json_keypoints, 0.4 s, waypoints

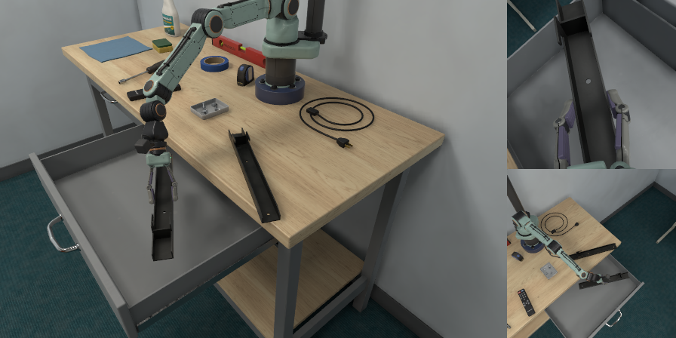R 536 -253 861, 56 16 -81, 27 -96 0, 41. Camera 1168 29 1435, -79 -8 -60, -10 100 -1
{"arm": {"points": [468.8, -272.8, 957.8, 528.1, -224.1, 860.7, 544.8, -282.3, 860.5]}}

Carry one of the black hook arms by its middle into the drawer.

{"arm": {"points": [451.5, -255.5, 865.6, 516.8, -226.4, 768.6, 522.5, -246.5, 768.7]}}
